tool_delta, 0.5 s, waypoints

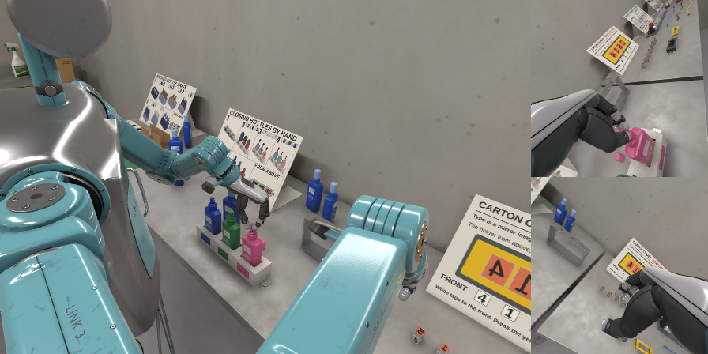R 207 401 335, 0 100 1, 78 -1 62, 48, tips 15 16 125, 22 78 126, 4 78 125. L -9 533 671, 3 99 -12, -100 2 -10, 3, tips 15 -35 124, 22 -52 125, 4 -55 125. Base. Camera 708, 2 50 87, 100 -5 0

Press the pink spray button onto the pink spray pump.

R500500500500500500499t500500500i500500500m500500500 L498500514500500500497t501487496i499507497m501506497 B500500500
